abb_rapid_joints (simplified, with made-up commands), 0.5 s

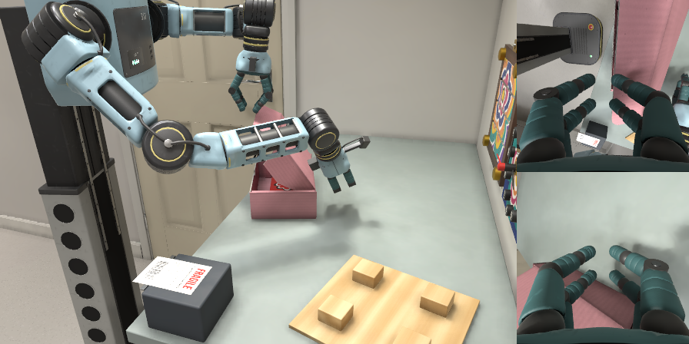R joints 38 10 -35 66 -125 64 -82, 599 -20 84, 27 58 -77, 29 -81 -51, 16, tips 18 -16 131, 19 16 131, -19 16 131, -19 -16 131. L joints 83 23 -80 106 -85 100 86, 374 24 262, -15 -1 -99, 99 4 -15, 18, tips 18 17 130, 19 -17 130, -19 -17 130, -19 17 130. Torso joints 792. Base. Camera 526 -957 517, -13 91 -40, 99 12 -5
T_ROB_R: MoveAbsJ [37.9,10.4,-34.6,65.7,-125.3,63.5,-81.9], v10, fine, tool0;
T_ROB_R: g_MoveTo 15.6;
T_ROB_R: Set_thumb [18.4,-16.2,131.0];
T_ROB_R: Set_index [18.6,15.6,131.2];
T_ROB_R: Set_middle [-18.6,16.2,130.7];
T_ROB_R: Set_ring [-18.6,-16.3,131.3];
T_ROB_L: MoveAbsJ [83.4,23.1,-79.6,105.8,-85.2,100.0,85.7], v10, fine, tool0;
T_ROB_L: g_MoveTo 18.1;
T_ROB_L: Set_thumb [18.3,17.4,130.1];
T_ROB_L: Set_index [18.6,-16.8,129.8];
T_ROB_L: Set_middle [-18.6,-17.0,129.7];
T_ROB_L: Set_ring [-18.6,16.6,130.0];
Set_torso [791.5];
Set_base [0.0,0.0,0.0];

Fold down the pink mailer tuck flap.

T_ROB_R: MoveAbsJ [37.3,5.6,-37.9,61.1,-128.5,57.8,-80.6], v100, fine, tool0;
T_ROB_R: g_MoveTo 15.8;
T_ROB_R: Set_thumb [18.4,-16.2,131.1];
T_ROB_R: Set_index [18.6,15.9,131.5];
T_ROB_R: Set_middle [-18.6,16.2,130.9];
T_ROB_R: Set_ring [-18.6,-16.3,131.5];
T_ROB_L: MoveAbsJ [83.8,24.4,-79.7,116.8,-86.8,99.0,95.0], v100, fine, tool0;
T_ROB_L: g_MoveTo 4.5;
T_ROB_L: Set_thumb [18.3,9.1,129.3];
T_ROB_L: Set_index [18.6,-6.4,128.0];
T_ROB_L: Set_middle [-18.6,-6.7,127.8];
T_ROB_L: Set_ring [-18.6,5.3,128.2];
Set_base [-0.1,0.0,0.0];
